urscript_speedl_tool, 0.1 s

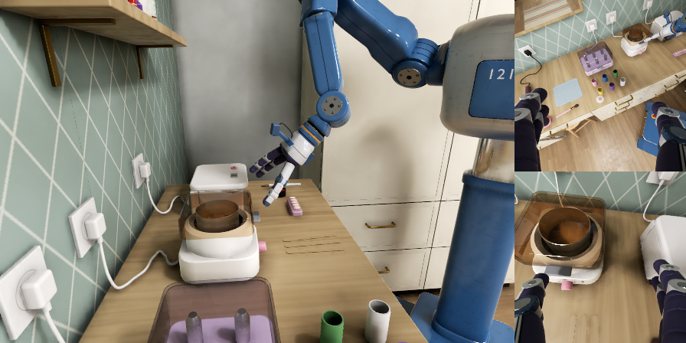R 8 257 667, -69 73 -2, -16 -13 98, 126, tips 0 -75 146, 12 74 147, -12 74 147. L 426 -94 209, -68 72 12, 34 17 92, 126, tips 0 75 145, 12 -74 147, -12 -74 147. Camera 419, -1 32 95, 100 2 0

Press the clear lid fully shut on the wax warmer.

speedl(in_tool([0.003, 0.004, -0.193, 0.02, -0.01, 0.25]), a=5) # right
rq_move(0) # right
set_thumb([0.000, 0.000, 0.000]) # right
set_index([0.000, 0.000, 0.000]) # right
set_middle([0.000, 0.000, 0.000]) # right
speedl(in_tool([0.000, 0.000, 0.000, 0.00, 0.00, 0.00]), a=5) # left
rq_move(0) # left
set_thumb([0.000, 0.000, 0.000]) # left
set_index([0.000, 0.000, 0.000]) # left
set_middle([0.000, 0.000, 0.000]) # left
